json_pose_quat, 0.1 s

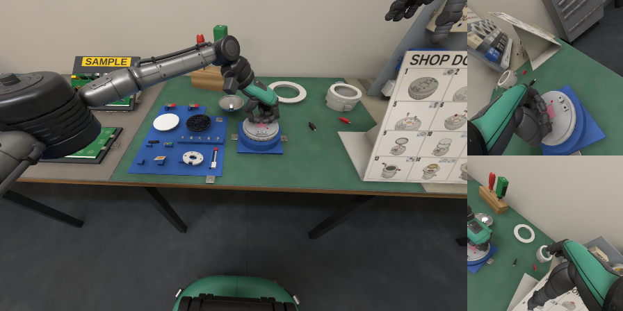R 542 -274 1101, 1 0 -100, 100 0 1, 96, tips 15 -12 123, 21 106 124, 4 106 125, -13 107 122, -28 104 102. L 593 -59 838, 0 -1 -100, -2 100 -1, 0, tips 18 -38 107, 19 -57 108, 6 -43 74, -10 -40 66, -21 -39 60. Base. Head 3 37. Camera 192 4 1182, 62 4 -79, 4 -100 -1
{"right": {"position": [0.542, -0.274, 1.101], "rotation": [0.003, 0.708, 0.706, 0.001], "gripper": 0.096, "thumb": [0.015, -0.012, 0.123], "index": [0.021, 0.106, 0.124], "middle": [0.004, 0.106, 0.125], "ring": [-0.013, 0.107, 0.122], "little": [-0.028, 0.104, 0.102]}, "left": {"position": [0.593, -0.059, 0.838], "rotation": [0.002, 0.010, -1.000, 0.004], "gripper": 0.000, "thumb": [0.018, -0.038, 0.107], "index": [0.019, -0.057, 0.108], "middle": [0.006, -0.043, 0.074], "ring": [-0.010, -0.040, 0.066], "little": [-0.021, -0.039, 0.060]}, "base": [0.000, 0.000, 0.000], "head": [0.045, 0.652]}

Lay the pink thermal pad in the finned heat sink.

{"left": {"position": [0.592, -0.059, 0.847], "ring": [-0.010, -0.040, 0.065], "little": [-0.021, -0.039, 0.059]}, "head": [0.046, 0.650]}
